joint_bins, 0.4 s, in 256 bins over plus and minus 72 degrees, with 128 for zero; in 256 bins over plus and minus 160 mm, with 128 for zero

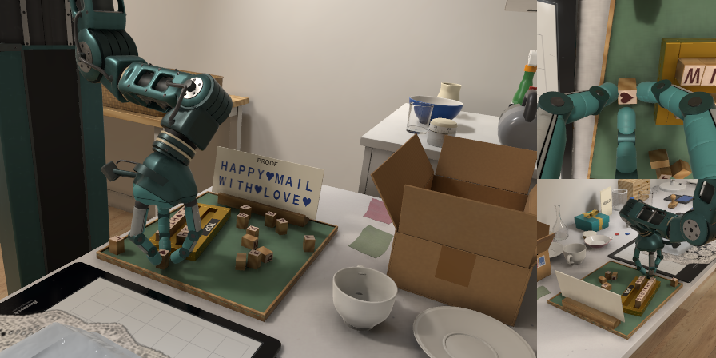R joints -1 7 83 -40 -93 -87, 415 -64 36, 0 0 -100, 5 100 0, 19, tips 0 -17 153, 16 9 153, -15 8 152. Torso joints 753. Base. Camera 923 -443 399, -60 72 -35, 75 65 8

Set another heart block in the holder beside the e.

124 124 143 126 122 116 0 128 131 126 123 125 125 132 126 126 128 128 128 128
